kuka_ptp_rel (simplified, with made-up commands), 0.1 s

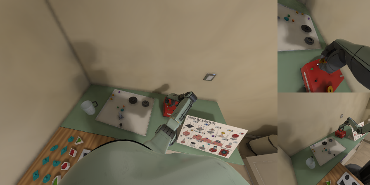R joints 71 35 66 35 -89 -68, 404 -547 182, 0 2 -100, 100 2 0, 18, tips 20 38 149, 31 75 150, 8 75 149, -14 51 68. Torso joints 826. Base. Head -29 49. Camera 98 -39 953, 57 -31 -76, -48 -88 0

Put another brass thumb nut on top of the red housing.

PTP_REL {A1 0.08, A2 -0.06, A3 -0.01, A4 0.11, A5 0.14, A6 -0.04}
GRIP(3.1)
